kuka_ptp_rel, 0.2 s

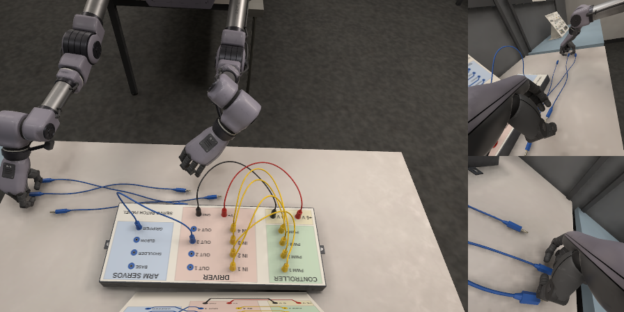R joints 62 7 26 0 -57 3, 741 -367 2, -10 -1 -99, 98 -15 -10, 12, tips 16 28 109, 23 65 109, 5 44 74, -11 40 66, -27 38 59. L joints 55 -5 63 34 -96 -28, 666 99 107, -20 -21 -96, -68 73 -2, 31, tips 15 -24 124, 23 -70 125, 5 -70 125, -13 -71 122, -33 -71 109. Torso joints 354. Base. Camera 1213 189 839, -61 2 -79, -1 100 4

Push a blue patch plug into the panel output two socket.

R: PTP_REL {A1 0.11, A2 0.00, A3 -0.68, A4 0.00, A5 0.57, A6 -0.01}
R: GRIP(11.5)
